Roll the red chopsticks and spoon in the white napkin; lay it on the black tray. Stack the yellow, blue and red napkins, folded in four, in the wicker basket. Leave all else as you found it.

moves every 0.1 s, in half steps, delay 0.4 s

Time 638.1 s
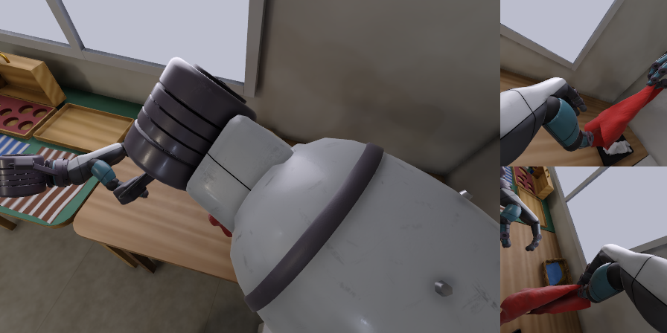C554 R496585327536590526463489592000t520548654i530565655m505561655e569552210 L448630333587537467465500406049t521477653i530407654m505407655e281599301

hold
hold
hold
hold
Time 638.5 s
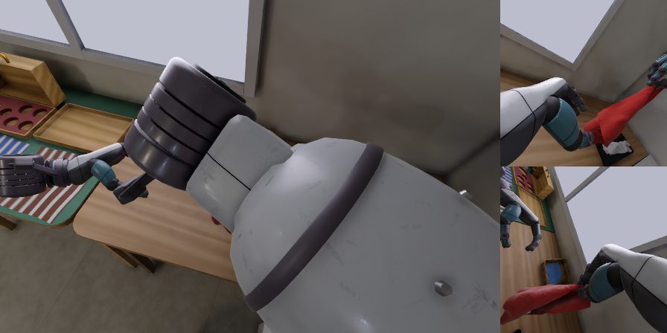C554 R496585327536590526463489592000t520548654i530565655m505561655e569552210 L448630333587537467465500406049t521477653i530407654m505407655e281599301

hold
hold
hold
hold
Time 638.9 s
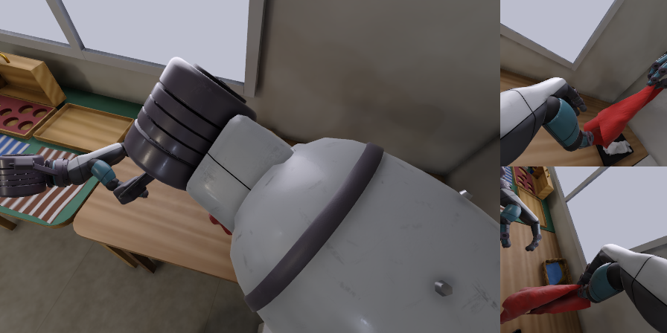C554 R496585327536590526463489592000t520548654i530565655m505561655e569552210 L448631333587537467465500406049t521477653i530407654m505407655e281599301

hold
hold
hold
hold
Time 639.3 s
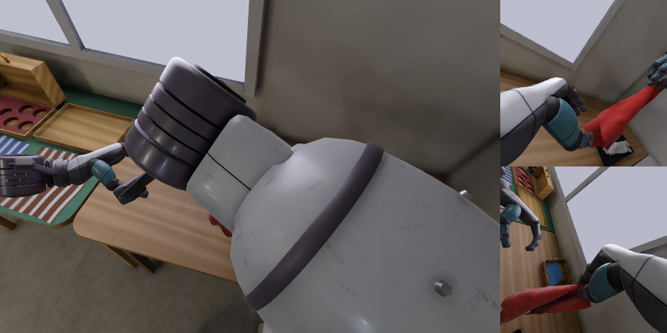C554 R496585327536590526463489592000t520548654i530565655m505561655e569552210 L448631333587537467465500406049t521477653i530407654m505407655e281599301

hold
hold
hold
hold
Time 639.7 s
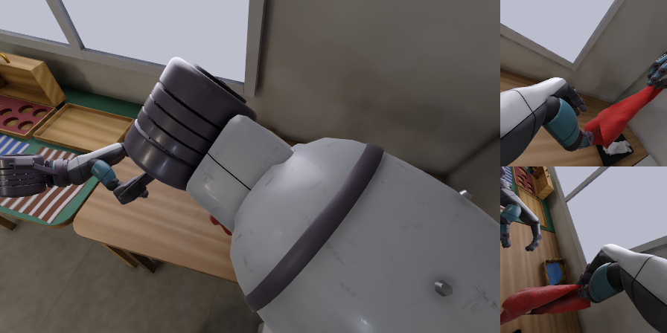C554 R496585327536590526463489592000t520548654i530565655m505561655e569552210 L448631333587537467465500406049t521477653i530407654m505407655e281599301

hold
hold
hold
hold
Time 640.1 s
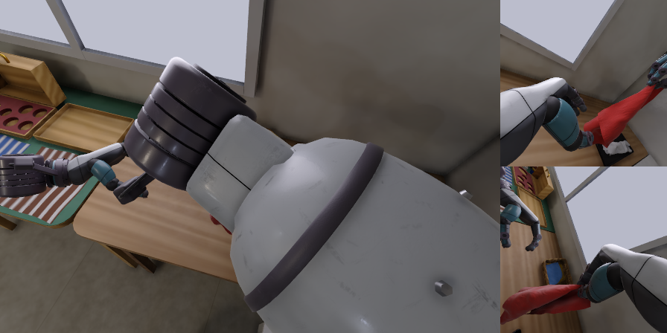C554 R496585327536590526463489592000t520548654i530565655m505561655e569552210 L448631333587537467465500406049t521477653i530407654m505407655e281599301

hold
hold
hold
hold
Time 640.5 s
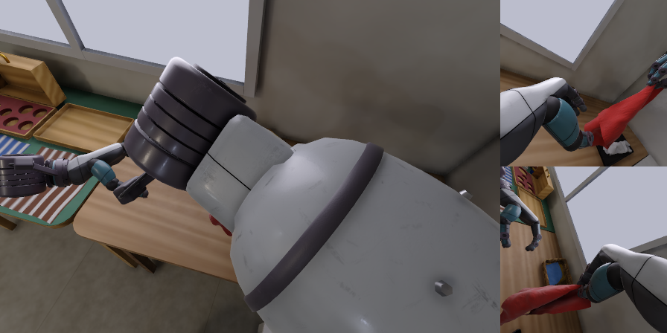C554 R496585327536590526463489592000t520548654i530565655m505561655e569552210 L448631333587537467465500406049t521477653i530407654m505407655e281599301

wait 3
R499498498500492500500 L503500501500502500500
R499498498500484500500e507502484 L504500502500504500500
R502500499500482500500 L505500504
R502500499500482500500 L505502504500504500500
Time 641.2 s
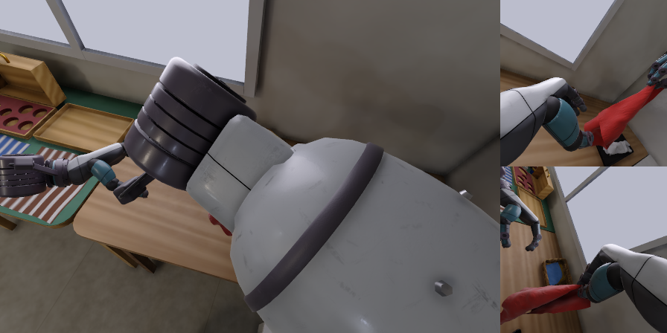C554 R496585327536590526463489592000t520548654i530565655m505561655e569552210 L448631333587537467465500406049t521477653i530407654m505407655e281599301

R499498498500480500500
R499498498501480502500 L503500505500504500500
R499500498498480501500 L503500505
R500500500498480501500 L503502505500504500500
